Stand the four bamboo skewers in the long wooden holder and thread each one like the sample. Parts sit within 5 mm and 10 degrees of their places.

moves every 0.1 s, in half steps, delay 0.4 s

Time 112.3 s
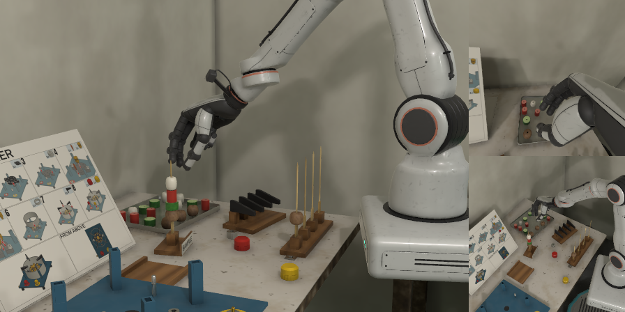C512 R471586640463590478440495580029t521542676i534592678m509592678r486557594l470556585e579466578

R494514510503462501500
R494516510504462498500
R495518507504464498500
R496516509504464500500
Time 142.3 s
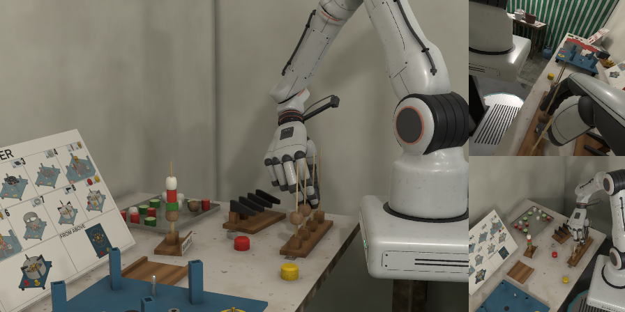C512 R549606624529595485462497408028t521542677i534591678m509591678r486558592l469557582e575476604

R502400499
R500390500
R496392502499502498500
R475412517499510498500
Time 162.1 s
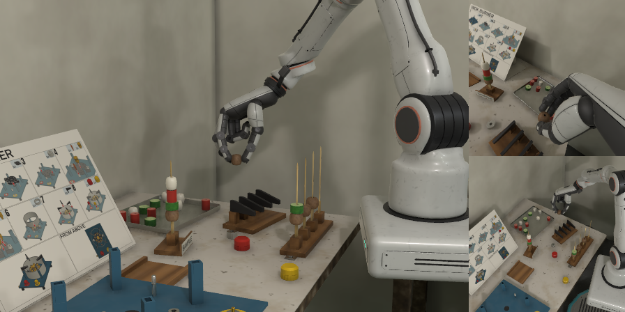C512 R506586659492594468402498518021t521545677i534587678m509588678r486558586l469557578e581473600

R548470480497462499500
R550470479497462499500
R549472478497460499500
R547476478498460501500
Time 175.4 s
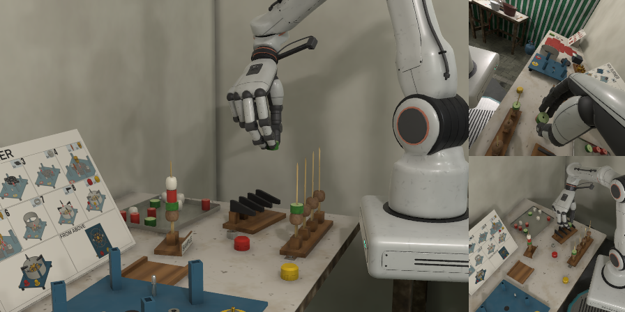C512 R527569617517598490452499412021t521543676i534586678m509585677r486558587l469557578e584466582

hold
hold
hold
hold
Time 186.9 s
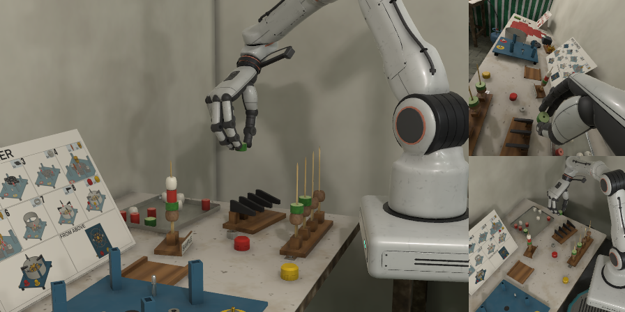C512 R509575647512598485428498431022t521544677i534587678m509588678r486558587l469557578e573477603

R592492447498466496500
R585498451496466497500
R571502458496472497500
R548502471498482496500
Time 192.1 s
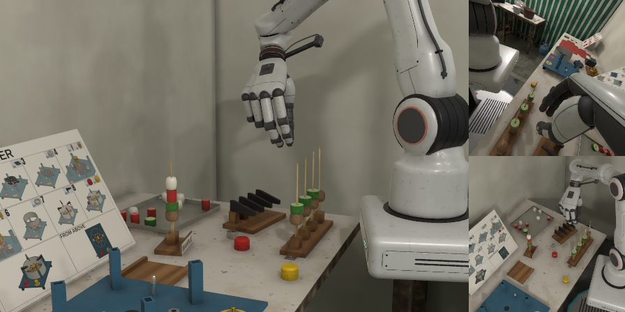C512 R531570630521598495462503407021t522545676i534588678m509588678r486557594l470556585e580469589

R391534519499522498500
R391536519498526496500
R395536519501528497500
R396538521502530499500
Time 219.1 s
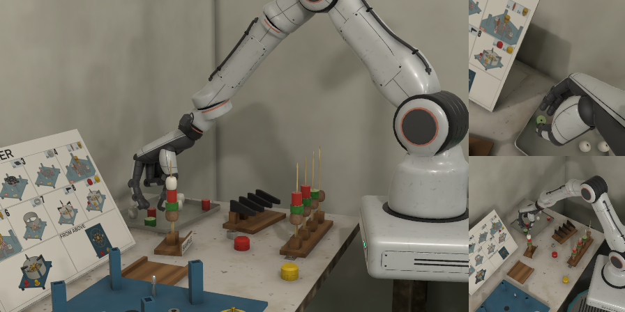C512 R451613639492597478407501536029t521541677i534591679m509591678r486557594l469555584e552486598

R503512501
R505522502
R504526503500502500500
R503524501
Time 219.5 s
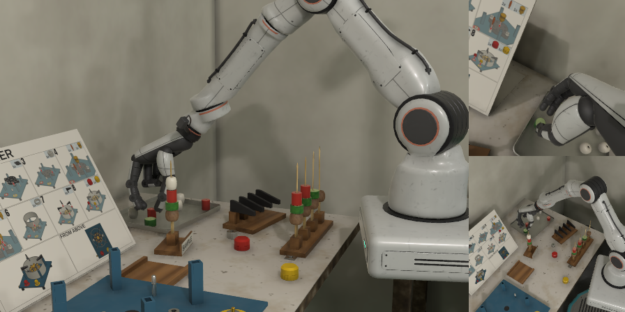C512 R449614640491597479407499538029t521541677i534591679m509591678r486557594l469555584e551486598

R502520499
R502518499
R502510499
hold
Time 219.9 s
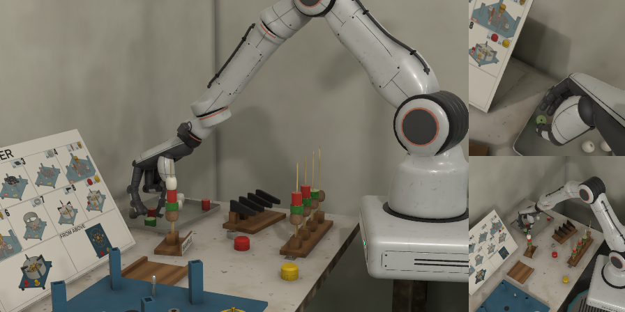C512 R450618640491597479408500538029t521541677i534591679m509591678r486557594l469555584e550488599

hold
Rt500505500i500495500m500497500
Rt500508500i500493500m500495500
Ri500493500m500495500
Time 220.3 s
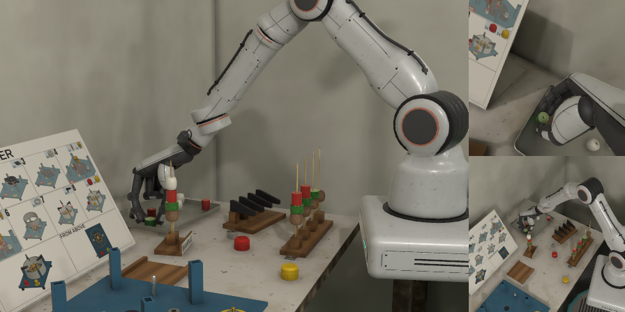C512 R450622640491597479408500539029t521541677i534591679m509591678r486557594l469555584e548490601

Rt500502499i500498499m500495500
Rt500506498i499495498m500499499r500500499
Rt501507498m500499499r500500496l501501497
Rl501501496
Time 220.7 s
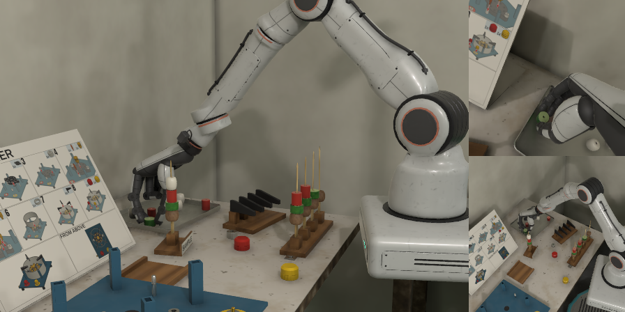C512 R450622640491597479408499539022t521545678i534588679m509588678r486557594l469555584e548490601

Rr500500496
Rr499500496l500501497
hold
Rr499501497l500501498
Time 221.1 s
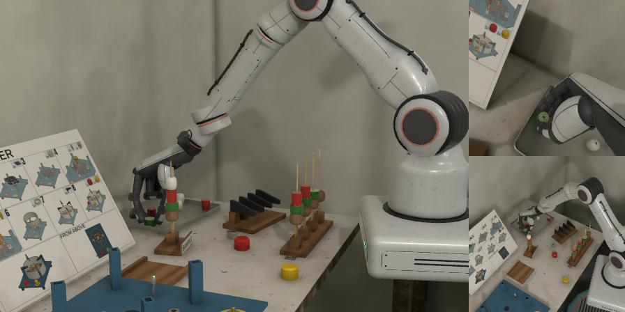C512 R450622640491597479408500539021t521545677i534587678m509587678r486557592l470556583e548490601

hold
hold
hold
R502496499
hold
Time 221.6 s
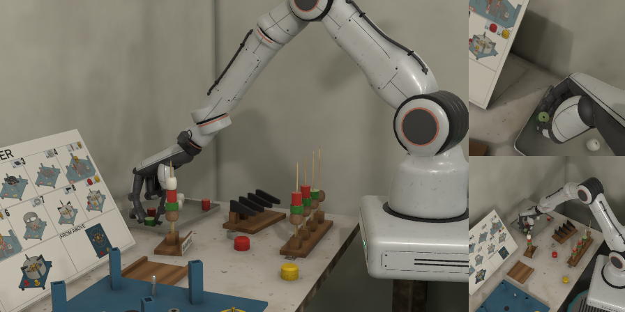C512 R450622640491597479408500539021t521545677i534587678m509587678r486558587l469557578e548490601

hold
hold
R502472499
R505446497500498500500
R524428499500490500500
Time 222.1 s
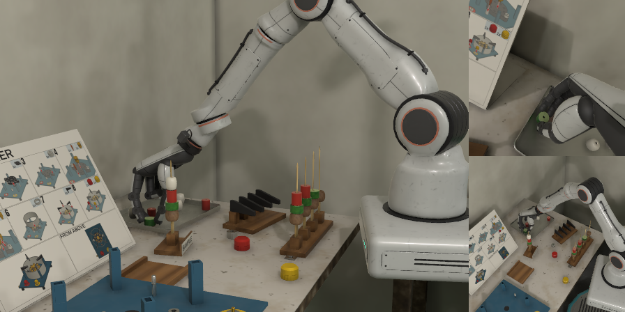C512 R450622640491597479408500539021t521545677i534587678m509587678r486558586l469558578e548490600

R547428499500482500500
R568430502500472500500
R582438499500464500500
R589444500497462499500
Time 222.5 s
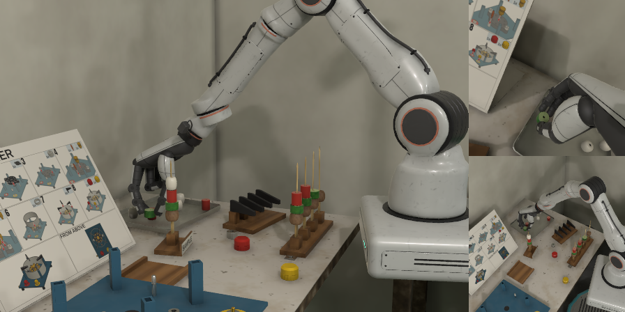C512 R451614640491597479407499537021t521545677i534587678m509587678r486558586l469558578e551487599

R593444498497462499500
R591444499499462498500
R591444499499460498500
R592442501496460497500
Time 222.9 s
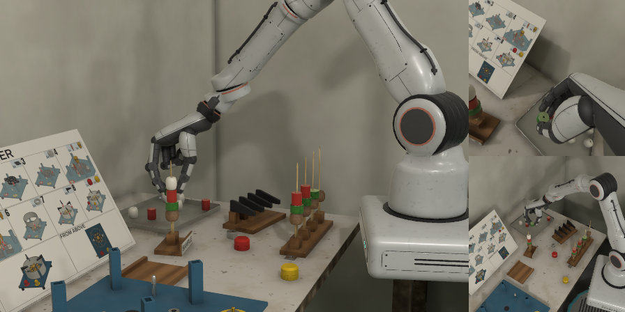C512 R466601640495598479401498517021t521545677i534587678m509587678r486558586l469557578e561479597

R591444499496460497500
R589448500498462496500
R589452500498462496500
R589456498496460497500
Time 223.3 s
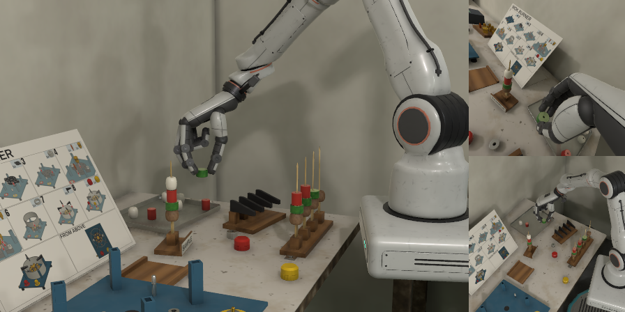C512 R485589640500598479401498489021t521545677i534587678m509587678r486558586l469557578e572473595

R589460498497460499500t503506499m500498499
R587466499499460498500
R587470499498460496500
R584476498498462496500
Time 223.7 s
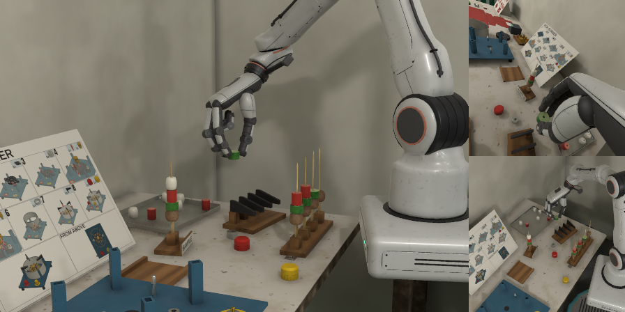C512 R505578640506598480408498462021t521545677i534587678m509587678r486558586l469557578e579471593

R582482499498462496500
R581486497498462496500
R582490499499460498500
R580494498499460498500
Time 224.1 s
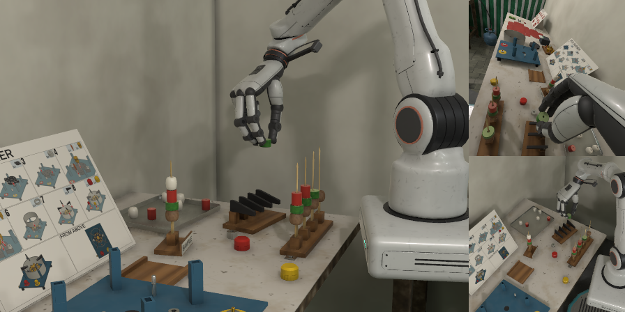C512 R523571640511598483422498437021t522545677i534587678m509587678r486558586l469557578e583469592

R580498498498462496500t500506498i499496499
R568502497496468497500
R551504499497476499500
R529502499499484498500
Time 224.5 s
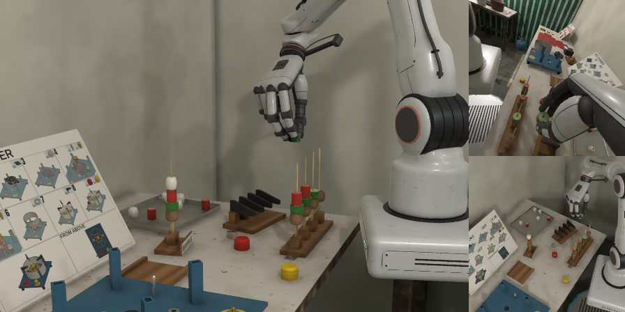C512 R541568640515598488443499418021t522545677i534587678m509587678r486558586l469557578e586468591

R508500498
hold
hold
hold
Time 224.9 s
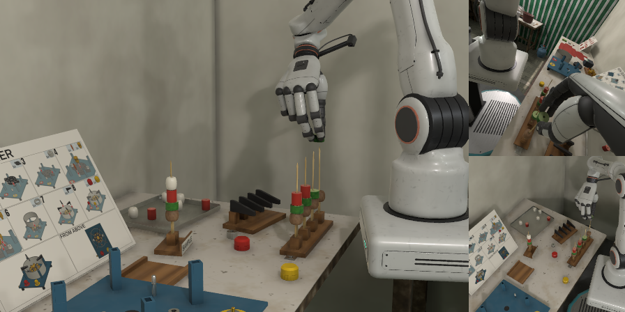C512 R554569640518598491461498408021t522545677i534587679m509587678r485558586l469557578e587468591

hold
hold
R499500498
hold
hold
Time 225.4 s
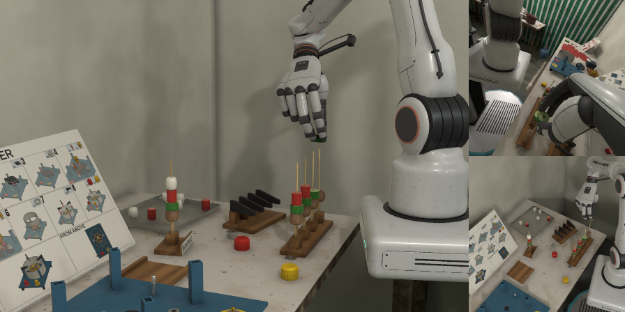C512 R554569639519598491462499407021t522545677i534587679m509587678r485558586l469557578e587468591

R501500497
hold
R500504500
R498510501
R499514498
R499514498
R501510497
hold
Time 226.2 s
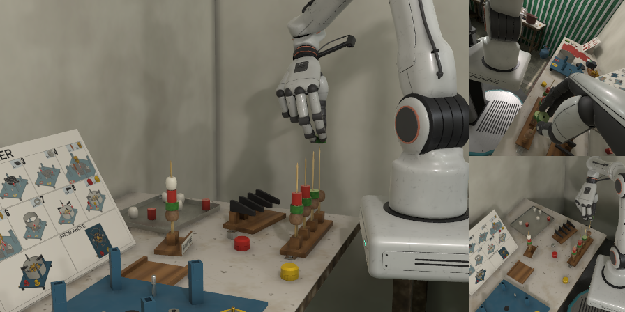C512 R554570640519598491462499407021t522545677i534587679m509587678r486558586l469557578e587468591

hold
R500498500
hold
R502512499
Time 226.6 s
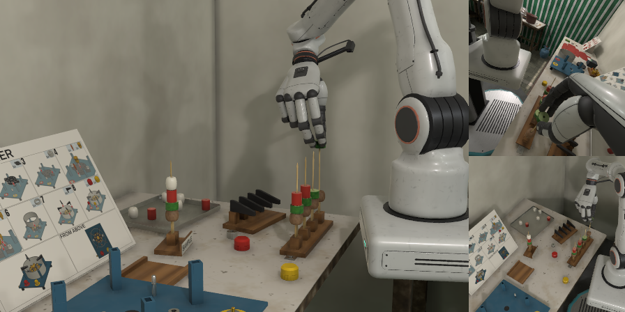C512 R554573639519598491462498407021t522545677i534587679m509587678r486558586l469557578e586469593

R503536496
R504560496
R504580498
R504586498
R504580498
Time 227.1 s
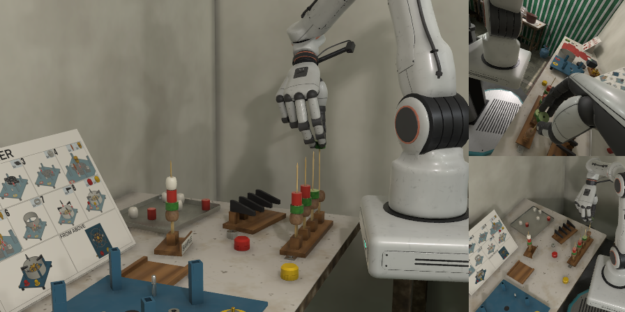C512 R554574640519598491462499407021t522545677i534587679m509587678r485558586l469557578e586469593

R502560499
R501542497
R501522497t500503500i500498500m500499500
Rt499500500i500499500m500499500
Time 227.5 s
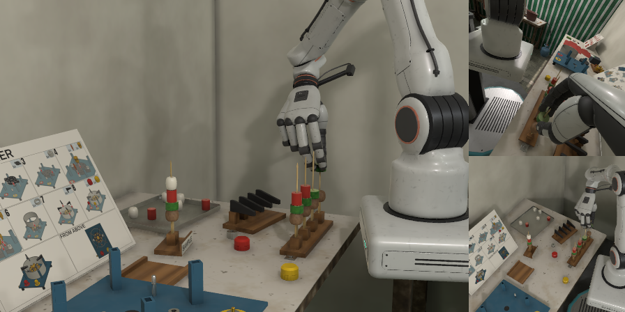C512 R555590639520598490462498407021t521545677i534587679m509587678r485558586l469557578e584472600

Rt500499500i500501500m500501500
Rt500498500i500502500m500502500
Rt501498500i500503500m500503500
Rt500497500i500503500m500503500
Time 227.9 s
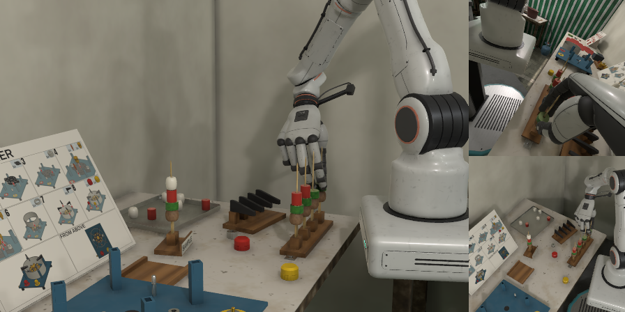C512 R555600639519598490462498407021t521545677i534587679m509587678r485558586l469557578e582475604

Ri500504500r500500502l500499501
Ri499502500r500500503l500500502
Rt500500499i499501499m500501500r500498504l500500502
Rr500499504l501500502
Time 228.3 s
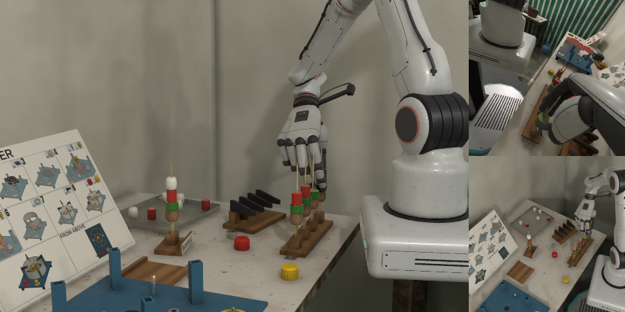C512 R555600639519598491462499407025t521543677i534589679m509589678r485558586l469557578e582475604

Rr500500503l500500502
Rr500500503l500500502
Rr500500502l500500502
Ri500499500
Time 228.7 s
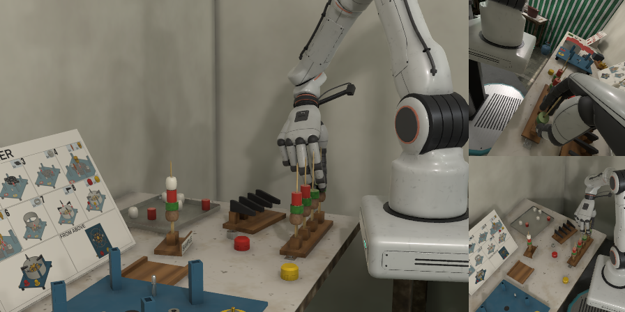C512 R555600639519598491462499407030t521541677i534592679m509591678r486558589l469557580e582475604

Rl501499501
R501486497l501499501
R501460497
R500428500l501499501
R500404500
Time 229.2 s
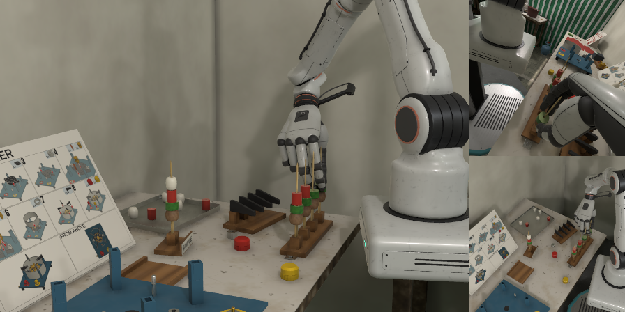C512 R555600639519598491462499407030t521541676i533592678m509592678r486557593l469557583e582475604

R494394501500502500500t500504500i500497500m500496500
R481396507497506499500
R456426520496514497500t500500501i501500500m500499500
R427468537495522494500t500503499i500498499m500498499r500501498l500500498
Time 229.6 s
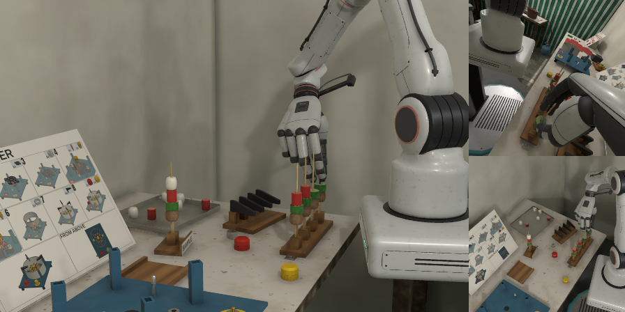C512 R555592639519598491462499407029t521541676i533591678m509592678r486557593l470556584e584472600

R406506545495528494500t500501500i500499500m500499500r500501500l500500501
R401532548496530496500t500503499l501500500
R404544546497528495500t500502500m500499500r500500498l501501498
R408552544498526496500i500499500r500500496l501500496
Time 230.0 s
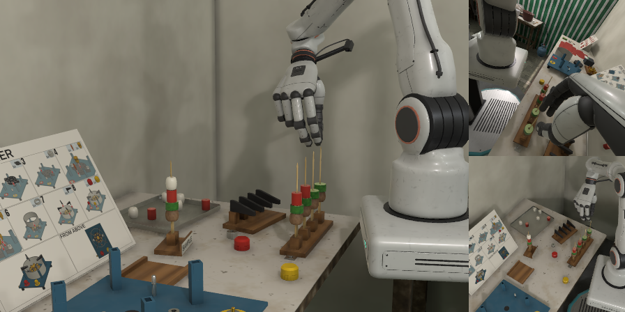C512 R550571641518598490458499409024t521544676i534589678m509588678r486557594l470555584e586469594

R410558543499524498500t500499500r500500501l500500501
R415562540500524500500t500498501i500500501m500501500
R417564539500524500500i500501500r500500503
R419568539499522498500
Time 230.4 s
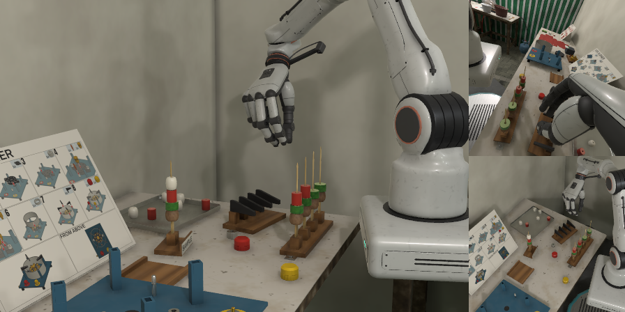C512 R531575651520596482440498420021t522546676i534588678m509587678r486558593l470556584e577478607

R419570539502522499500
R419570539502522499500
R419570539502522499500
R422568537500522500500
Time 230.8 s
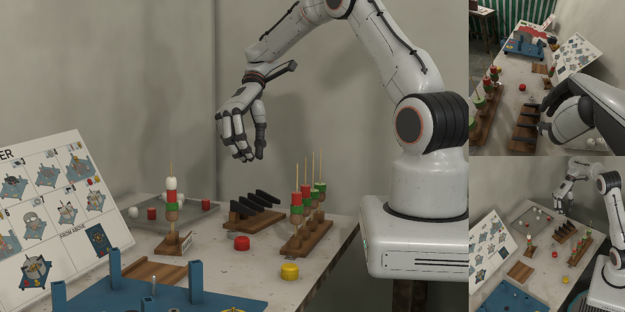C512 R512588660519595477427498431022t521545677i534588678m509588678r486557594l470556584e568491619

R431560532500520500500
R449546523502514499500
R469526513503510501500
R487510506
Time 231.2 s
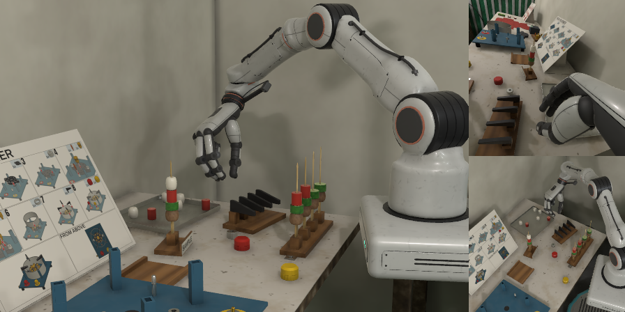C512 R494602669518594472417499444022t521545677i534588678m509588678r486557594l470556585e559508628

R498502501
hold
hold
R501514497
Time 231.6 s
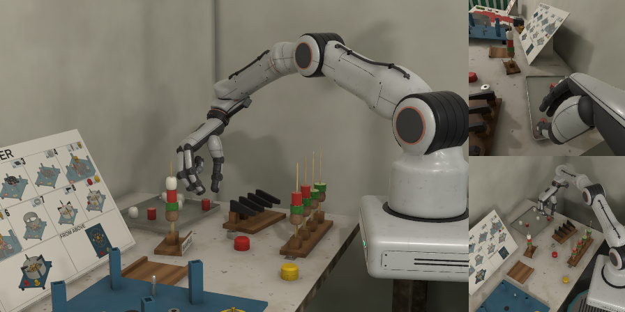C512 R483612674517594469412500453022t521545677i534588678m509588678r486557594l470556585e554523632

R501532497
R503538496
R503530496503500501500
R502516499
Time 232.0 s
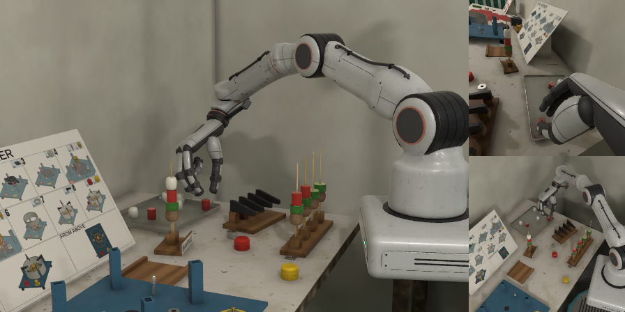C512 R482613675516594470411500454022t521545677i534588678m509588678r486557594l470556585e554522632

hold
hold
Rt500504500i500498500m500498500
Rt500506500i500496500m500495500
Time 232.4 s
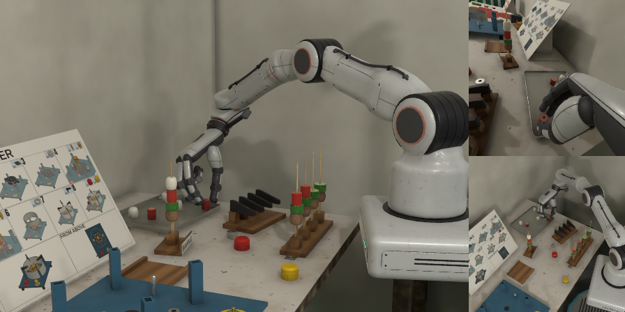C512 R482620674515594470411500454022t521545677i534588678m509588678r486557594l470556585e553525633

Rt500506500i500496500
Rt500503500i500496500m500495500
Rt500504499i500499500m500499500
Rt500505498m500499499r500500497l500500497
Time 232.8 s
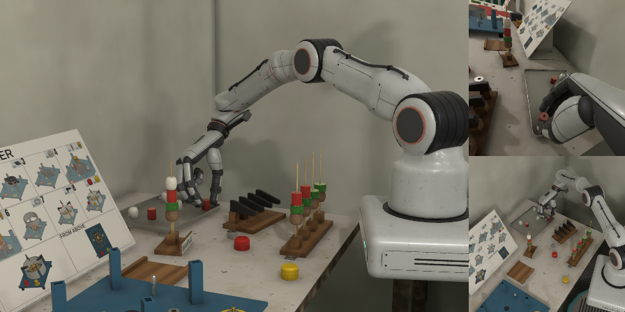C512 R482621675515594471411500454020t522546677i534587678m509587678r486557594l470556585e553526633

Rr500500496l501500496
Ri499499499r500500496
Ri499498499m500498499r500501496l501501497
hold
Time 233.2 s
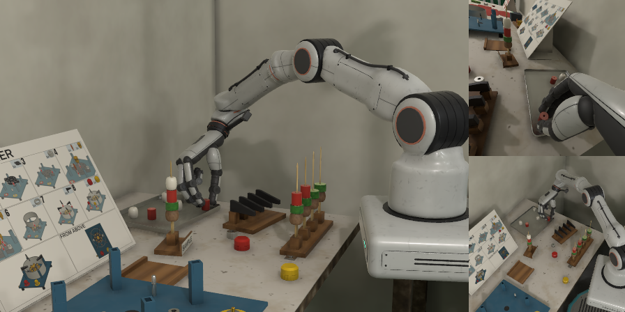C512 R482621675515594471411500454015t522548677i534585678m509585679r486557594l470556584e553525633

hold
hold
Rr500501498l500500499
R503496496
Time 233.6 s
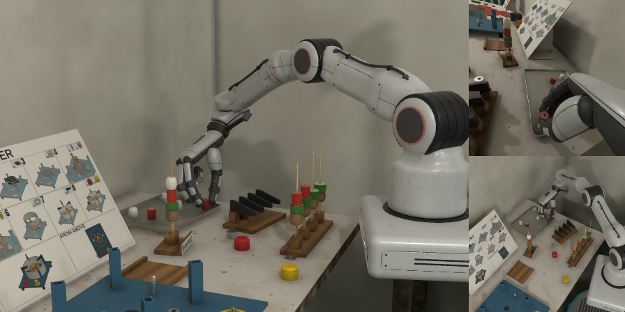C512 R482621675515594471411500454015t521550676i533586678m509585678r486558588l470556580e553525633

hold
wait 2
R502470499
R504444496
R518424487501496502500
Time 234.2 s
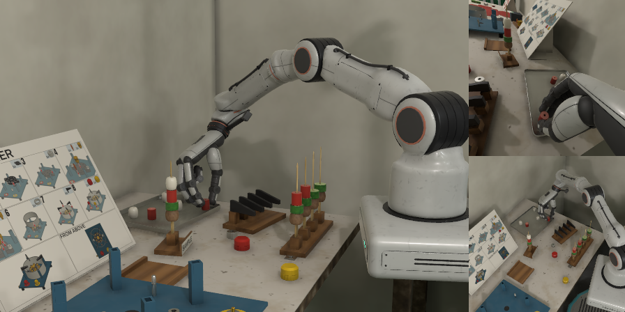C512 R482621674515594471411500454015t521550676i533586678m509585678r486559586l470557578e553525633

R537422470500490500500
R554422460500484500500
R566428449500480500500
R572430444500480500500
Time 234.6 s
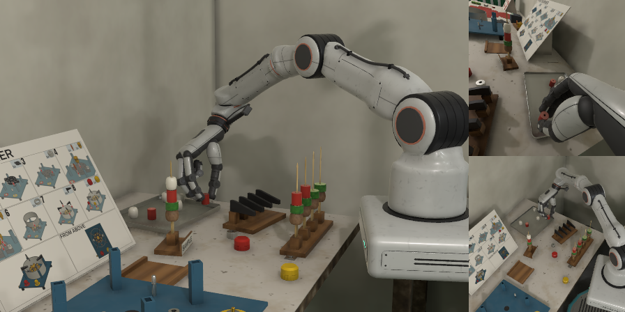C512 R483615674515595471411500454015t521550676i533586678m509585678r486559586l470557578e554521632

R572428444497480499500
R572430444497478499500
R572432444499478498500
R573436441499478498500
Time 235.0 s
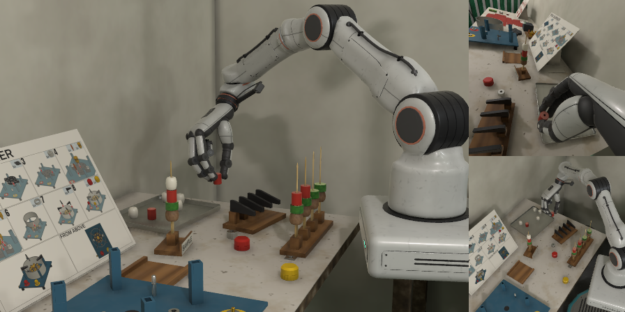C512 R493599667517595474417500445015t521550676i533586678m509585678r486559586l470557578e559504625

R577436439497476499500
R579442438497476499500
R581448439497476499500
R584456436498474496500
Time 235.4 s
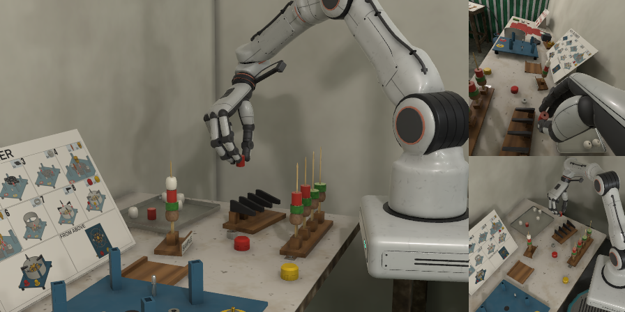C512 R508585655520595478426500433015t521550676i533586678m509585678r486559586l470557578e567487614

R584464436498474496500
R585476433497474499500
R582488436497474499500
R566496449497478499500
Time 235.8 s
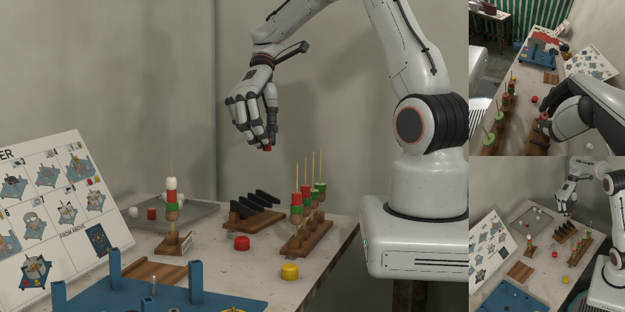C512 R525573642522596482439500421015t521550676i533586678m509585678r486559586l470557578e576475601

R546500463499484498500
R524502481498492496500
hold
hold
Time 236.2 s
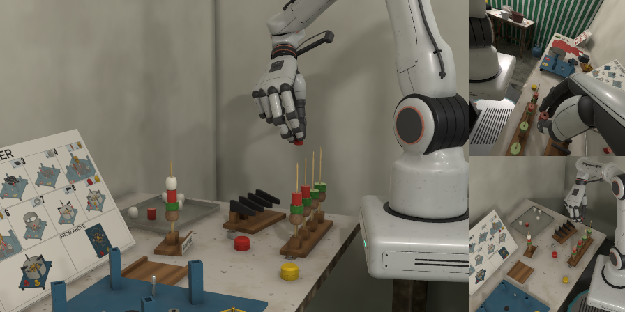C512 R543567629525596488455500411015t521550676i533586678m509585678r486559586l470557578e585467587

hold
hold
hold
hold
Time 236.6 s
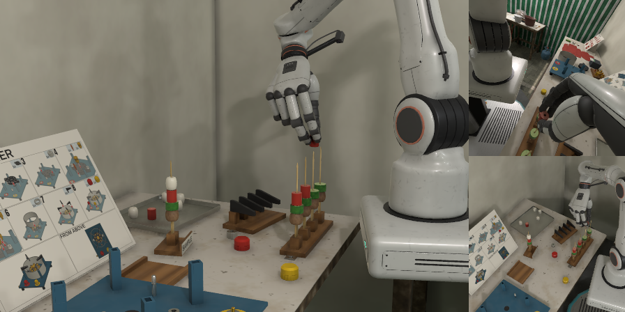C512 R549567624526596490462501408015t521550676i533586678m509585678r486559586l470557578e587465583

R500502500
hold
hold
hold
R500506500
